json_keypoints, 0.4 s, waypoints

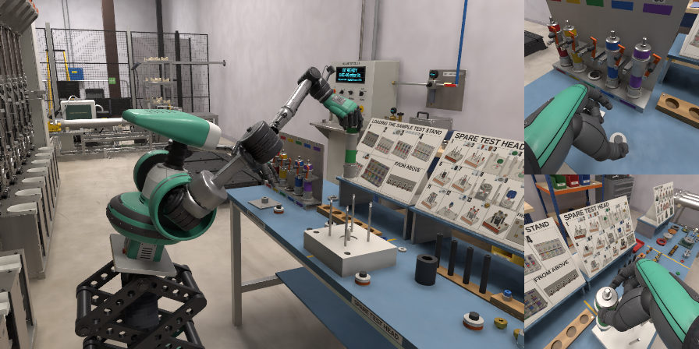R 681 -192 1222, 46 21 -86, 43 -91 0, 20, tips 15 22 124, 15 69 125, 7 45 63, -10 43 56, -22 42 50. L 582 201 942, 44 -37 -82, -64 -77 0, 41, tips 15 -8 124, 15 -85 126, 6 -43 74, -10 -40 66, -21 -39 59. Base. Camera -137 -1327 1407, 38 89 -25, 92 -39 0
{"right": {"points": [626.5, -217.9, 1325.3, 672.9, -173.9, 1221.8, 690.1, -210.4, 1221.8], "thumb": [15.5, 21.6, 124.4], "index": [15.3, 69.2, 125.5], "middle": [6.7, 44.6, 62.6], "ring": [-10.1, 43.4, 55.7], "little": [-22.1, 42.0, 50.4]}, "left": {"points": [528.7, 245.1, 1039.9, 562.4, 177.2, 942.0, 601.7, 224.4, 942.0], "thumb": [15.1, -7.8, 124.4], "index": [15.2, -85.1, 125.7], "middle": [5.9, -43.5, 74.0], "ring": [-9.6, -40.0, 66.4], "little": [-20.9, -39.3, 59.3]}, "base": [0.0, 0.0, 0.000]}

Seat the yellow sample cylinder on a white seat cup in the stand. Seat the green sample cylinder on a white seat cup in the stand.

{"right": {"points": [625.9, -216.2, 1326.7, 675.5, -179.1, 1223.2, 686.3, -202.0, 1223.2], "thumb": [17.4, 39.9, 120.1], "index": [17.9, 50.1, 120.2], "middle": [6.7, 44.6, 62.5], "ring": [-10.2, 43.6, 55.6], "little": [-21.7, 42.0, 50.3]}, "left": {"points": [528.3, 246.4, 1039.8, 562.1, 178.4, 941.9, 601.3, 225.4, 941.9], "thumb": [15.7, -8.5, 124.2], "index": [15.4, -85.9, 125.6], "middle": [5.9, -43.5, 74.1], "ring": [-9.6, -39.9, 66.4], "little": [-21.1, -38.9, 59.3]}, "base": [-2.8, 28.6, -0.011]}
